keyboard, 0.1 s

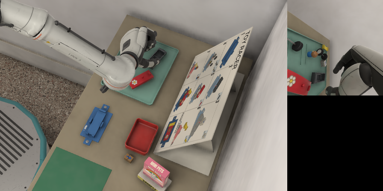R 89 1249 859, 66 69 30, -32 -10 94, 27, tips 21 33 176, 22 100 178, 9 62 105, -14 57 94, -30 56 85. Camera 1328, 4 88 48, 100 -5 0

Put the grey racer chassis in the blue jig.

> f3 w1 q6 l1
